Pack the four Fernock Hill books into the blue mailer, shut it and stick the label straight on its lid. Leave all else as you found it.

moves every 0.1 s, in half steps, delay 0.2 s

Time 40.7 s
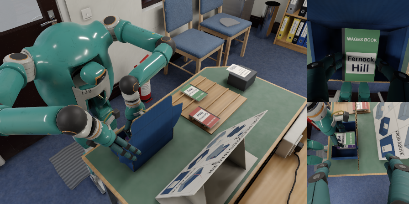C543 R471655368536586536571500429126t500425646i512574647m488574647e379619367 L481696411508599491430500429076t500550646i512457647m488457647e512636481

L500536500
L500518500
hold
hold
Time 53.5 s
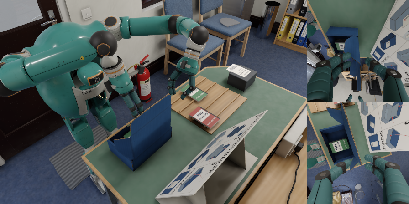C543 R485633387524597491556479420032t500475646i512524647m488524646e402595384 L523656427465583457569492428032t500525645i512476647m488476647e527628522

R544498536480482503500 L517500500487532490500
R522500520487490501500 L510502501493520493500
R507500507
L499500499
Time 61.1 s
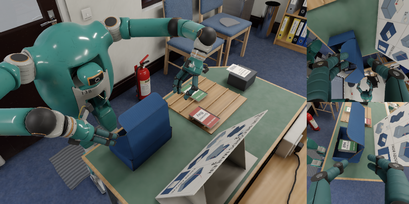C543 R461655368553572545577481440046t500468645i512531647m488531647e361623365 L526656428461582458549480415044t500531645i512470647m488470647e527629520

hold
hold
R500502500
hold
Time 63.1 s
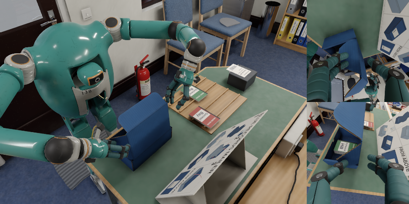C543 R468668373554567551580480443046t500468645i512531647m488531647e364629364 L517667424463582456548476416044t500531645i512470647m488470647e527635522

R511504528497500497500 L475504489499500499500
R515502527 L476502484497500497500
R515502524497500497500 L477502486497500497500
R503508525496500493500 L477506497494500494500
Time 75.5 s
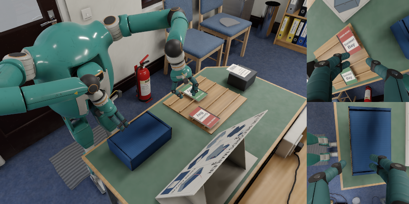C543 R457678406528596509569486429055t500463645i512536647m488535646e371609368 L538676453529595495405528484037t500528645i512473647m488474646e526618533

R427478429501500504500 L560502587511514483500
R428478430 L559500585510514485500
R427478429 L560502587513512485500
R426478430501500501500 L559502585511512483500
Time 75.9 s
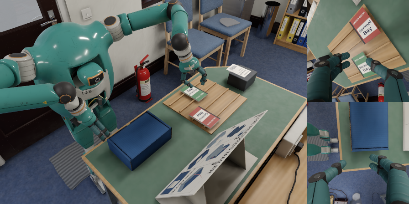C543 R441673391527596510570488429055t500463645i512536647m488536646e350608369 L551676472540592498408540496037t500528645i512473647m488474646e523617549

R427478432 L559504585510512485500
R433480434 L560506587511512483500
R440482442501500501500 L562510585513514482500
R452486454 L560518584514516480500
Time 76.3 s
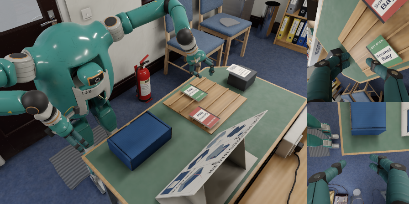C543 R425669376527596510570488429055t500463645i512536647m488536646e333608374 L564676490550586502414550508037t500528645i512473647m488474646e518615563

R466490466 L559522582516518479500
R482494481 L560526581516518476500m500499500
R494498494 L560528581516518476500
L560530581516518476500
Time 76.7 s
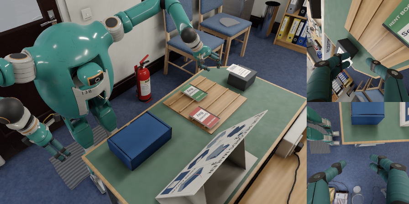C543 R415666367526596511570489429055t500463645i512536647m488536646e327608377 L577680508563578503424560525037t500528645i512473647m488474646e511614573

L560530581514518477500
L556526574514518480500
L549524567514516480500
L536520551510512485500
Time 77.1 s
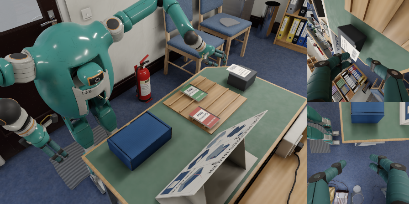C543 R415666367526596511570489429055t500463645i512536647m488536646e327608377 L591686526576566502440568541038t500528645i512473647m488473646e507613578

L527514536507508490500
L513506518
L504502504
hold
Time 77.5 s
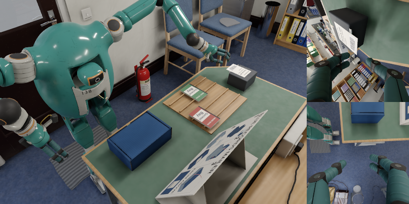C543 R415666367526596511570489429055t500463645i512536647m488536646e327608377 L598690536581558500450570551038t500528645i512473647m488473646e507614579

hold
L507506490499498499500
L514514480499496499500
L517516477
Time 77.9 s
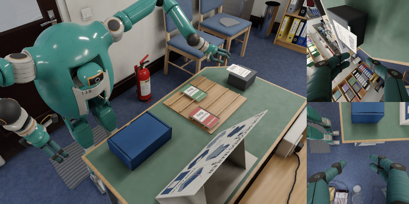C543 R415666367526596511570489429055t500463645i512536647m488536646e327608377 L599690535582558500450571550038t500528645i512473647m488473646e508614579

L516512482500498500500
L509506489
L501502496
hold
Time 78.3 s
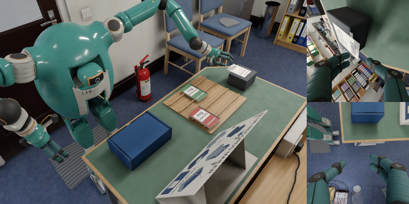C543 R415666367526596511570489429055t500463645i512536647m488536646e327608377 L602693531582557501449571549038t500528645i512473647m488473646e511618575

hold
hold
hold
L501502501
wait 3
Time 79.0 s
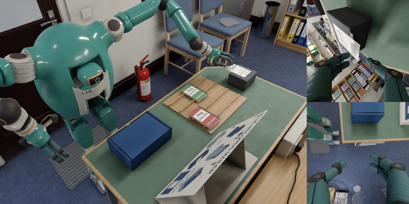C543 R415666367526596511570489429055t500463645i512536647m488536646e327608377 L602693531582557501449571549038t500528645i512473647m488473646e511618575

L511502492t500496500i500505500m500504500
L521506482e519508479
L523506478t500496500i500505500m500504500
L517500480t500496500i500505500m500504500
L507502493t500496500i500505500m500504500
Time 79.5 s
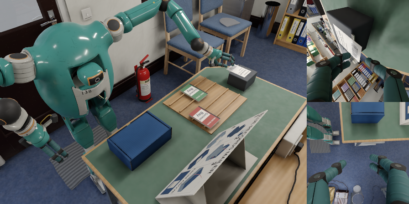C543 R415666367526596511570489429055t500463645i512536647m488536646e327608377 L605694529582557501449571549031t500525645i512477647m488476646e514619572

L501500499t500496500i500505500m500504500
Lt500496500i500505499m500504500
L500500500t500496501i500505500m500504501
Lt500496500i500505500m500504500
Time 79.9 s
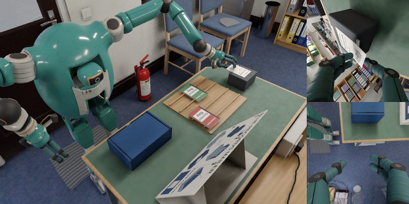C543 R415666367526596511570489429055t500463645i512536647m488536646e327608377 L606694527582557501449571549022t500520645i512482647m488480646e514620571

Lt500495500i500504500m500505500
Lt500495500i500505500m500506500
Lt500495500i500505500m500505500
Lt500495500i500505500m500505500
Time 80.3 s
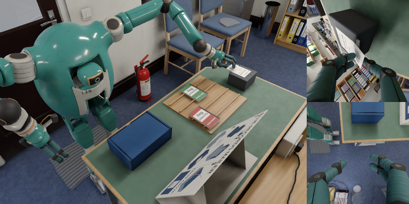C543 R415666367526596511570489429055t500463645i512536647m488536646e327608377 L606694527582557501449571549011t500515645i512488647m488485647e514620571

Lt500495500i500501500m500506500
Lt500501500m500505500
Lt500499499i500502499
Lt500496498i500505498m500502499
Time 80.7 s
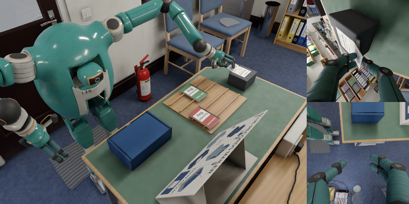C543 R415666367526596511570489429055t500463645i512536647m488536646e327608377 L606694527582557501450571549003t500510646i512490647m488492647e514620571

Lt500492497i500507498m500503498
Lt500490496i500509497m500504497
L500498500t500492497
L497488503i500510496m500504498
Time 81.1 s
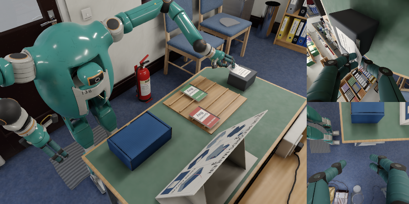C543 R415666367526596511570489429055t500463645i512536647m488536646e327608377 L606694527582557501450571549000t500509645i512490647m488495646e514620571

L493476507
L493480507
Lm500506498
Li500506498
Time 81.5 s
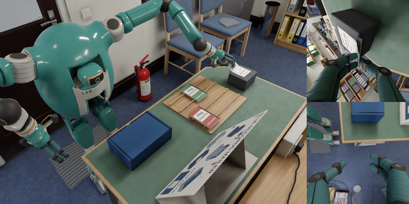C543 R415666367526596511570489429055t500463645i512536647m488536646e327608377 L606691528582557501449571549000t500507645i512493646m488494646e513618573

L501500499
Lm500506497
hold
L500498500
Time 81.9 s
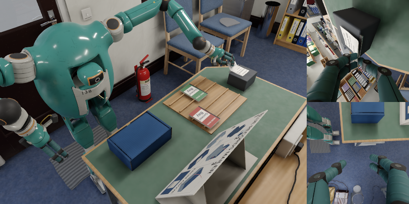C543 R415666367526596511570489429055t500463645i512536647m488536646e327608377 L606690528582557501449571549000t500507645i512493646m488494646e513618573

L500498500
hold
hold
L496474504
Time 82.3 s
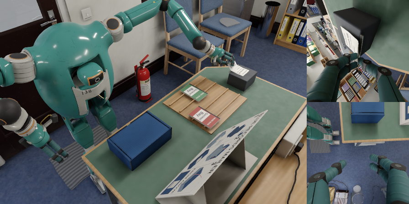C543 R415666367526596511570489429055t500463645i512536647m488536646e327608377 L606690528582557501449571549000t500507645i512493646m488495646e513618573

L489448506
L477430497
L465428481501502501500
L452446454
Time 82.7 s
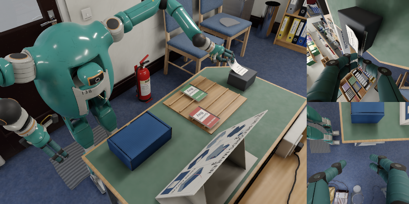C543 R415666367526596511570489429055t500463645i512536647m488536646e327608377 L604683529582557501450571549000t500507645i512493646m488495645e509614576

L442470430500502500500
L438486418
L437488416500502500500
L437488416
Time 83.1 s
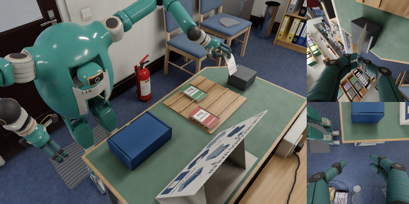C543 R415666367526596511570489429055t500463645i512536647m488536646e327608377 L593673518582558500450571550000t500507645i512493646m488495645e509612576

L437490416500502500500
L434492416
L434492419500502500500e533510445
L433492420
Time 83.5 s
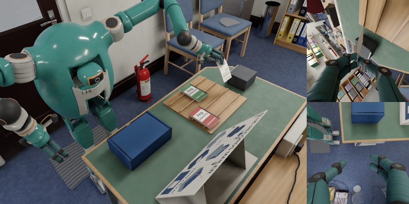C543 R415666367526596511570489429055t500463645i512536647m488536646e327608377 L579670500582558499451571551000t500507645i512493646m488495645e515616568

L431492422
L428496422
L427496423
L426496425
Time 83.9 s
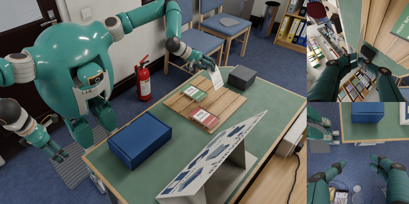C543 R415666367526596511570489429055t500463645i512536647m488536646e327608377 L564669483582558498451571551000t500507645i512493646m488495645e522618554

L424498426
L423500427e512508398
L423498427e502486391
L423498427e491466385
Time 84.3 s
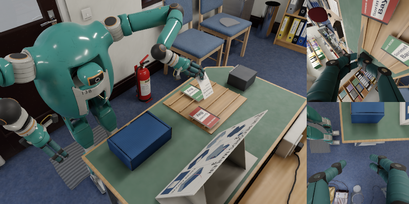C543 R415666367526596511570489429055t500463645i512536647m488536646e327608377 L548668466582558498451571551000t500507645i512493646m488495645e527622533

L423500427e481458384
L423496427e470450387
L423498427e457446388
L423500427e444446392
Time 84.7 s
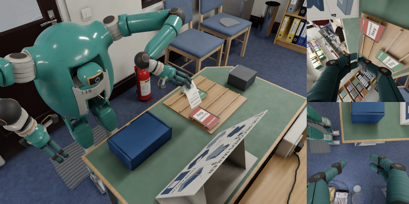C543 R415666367526596511570489429055t500463645i512536647m488536646e327608377 L531667451582557499452571551000t500507645i512493646m488495645e522613508

L423496427e433444398
L421498429e423446405
L421500429e414452410
L423496427499502501500e403450419
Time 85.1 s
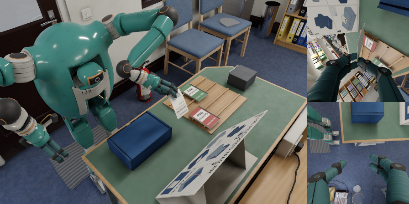C543 R415666367526596511570489429055t500463645i512536647m488536646e327608377 L514667435582557499452571551000t500507645i512493646m488494645e508602485

L421500429e401462426
L423496430e411488433
L423496427e424510440
L428498433e428518447
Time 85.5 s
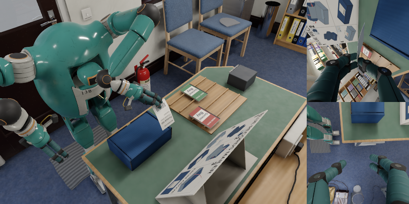C543 R415666367526596511570489429055t500463645i512536647m488536646e327608377 L497667420582557498452571551000t500507645i512493646m488495645e487595469

L435498440e421506457
L448498453e432502468
L463498466
L482502481
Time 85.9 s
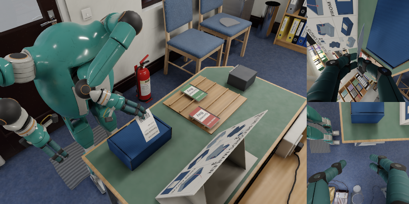C543 R415666367526596511570489429055t500463645i512536647m488536646e327608377 L483666406582557498451571551000t500507645i512493646m488494645e472597460

hold
L500500500
hold
L499502501t500496498i500504498m500505498
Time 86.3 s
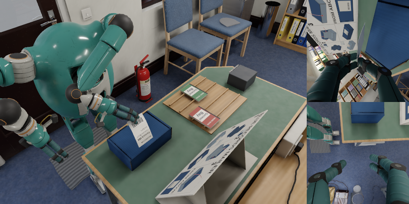C543 R415666367526596511570489429055t500463645i512536647m488536646e327608377 L479666403582558498451571551000t500507645i512493646m488495645e469598458

L496510504t500499499i500501499m500502499
L491518508t500501500i500499500m500499500
L489524511t500502500i500498500m500497500
L487524513t500503500i500496500m500496500
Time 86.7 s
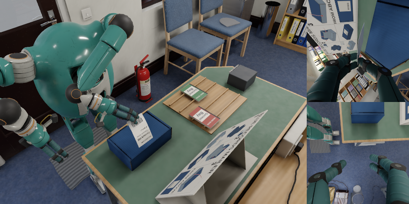C543 R415666367526596511570489429055t500463645i512536647m488536646e327608377 L478668403582558498451571551000t500508645i512493646m488494646e469599458

L489524511t500504500i500495500m500495500
L490526510t500514500i500488500m500488500
L491528508t500522500i500483500m500483501
L491528508t500522500i500486500
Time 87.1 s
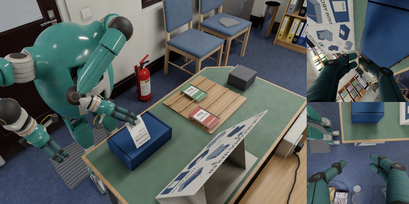C543 R415666367526596511570489429055t500463645i512536647m488536646e327608377 L476673406582558498451571551006t500512645i512489646m488490645e468601456

L493528507t500516499m500491501
L494528506t500509499
L494526506t500504500m500498500
L494522506t500500501
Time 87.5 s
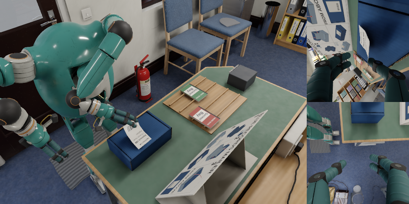C543 R415666367526596511570489429055t500463645i512536647m488536646e327608377 L474679407582558498451571551045t500536645i512474646m488475647e468604455

L497514503t500497501
Lt500495501
Lt500494500
Lt500494500
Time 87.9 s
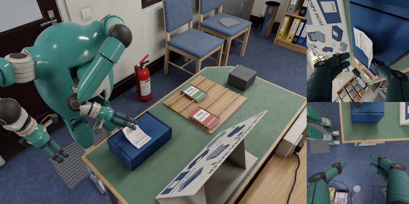C543 R415666367526596511570489429055t500463645i512536647m488536646e327608377 L473683408582558498451571551046t500536645i512473646m488473646e467606454

Lt500495500
Lt500496500
Lt500497500
hold
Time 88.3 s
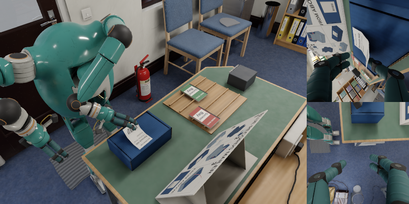C543 R415666367526596511570489429055t500463645i512536647m488536646e327608377 L473683408582558498451571551039t500529645i512473646m488473646e467606454

hold
hold
L497504506503502497500
L494510508506504497500
